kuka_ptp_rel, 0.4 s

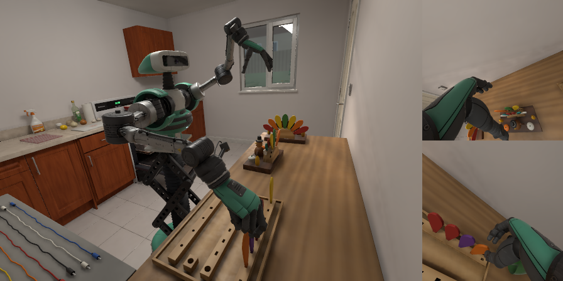R joints 104 86 -107 68 95 -49 -4, 481 -649 1037, 0 1 -100, 97 -26 0, 22, tips 15 28 125, 24 64 126, 6 64 125, -10 40 66, -22 39 59. L joints 115 3 -58 67 62 -111 54, 491 -40 1394, 0 0 -100, -100 0 0, 96, tips 15 12 123, 21 -106 124, 4 -106 125, -13 -107 122, -28 -104 102. Torso joints 334. Base. Camera 518 -1032 1402, -25 91 -33, 97 24 -8

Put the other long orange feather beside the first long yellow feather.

R: PTP_REL {A1 -3.89, A2 -0.92, A3 -1.30, A4 -1.00, A5 2.43, A6 4.79, A7 -0.76}
R: GRIP(7.8)
R: SET_thumb({thumb_x 0.1, thumb_y 4.6, thumb_z -0.2})
R: SET_index({index_x 0.1, index_y -7.2, index_z 0.2})
R: SET_middle({middle_x 0.8, middle_y -6.1, middle_z 0.1})
L: PTP_REL {A1 -0.01, A2 0.05, A3 0.02, A4 0.08, A5 0.02, A6 -0.02, A7 0.02}
